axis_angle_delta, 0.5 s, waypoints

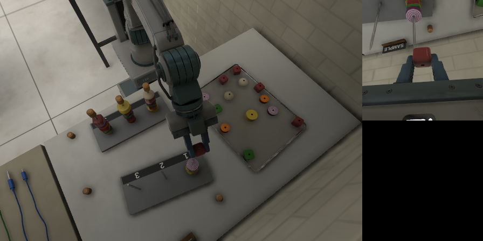R 709 -110 215, 59 -10 -80, 17 99 0, 30. Base. Camera 804 -213 712, -35 20 -92, 51 86 -1

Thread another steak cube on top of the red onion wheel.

position: 0.6 -1.7 0.0; rotation: -0.29 -0.90 0.33 0.2; gripper: 2.9
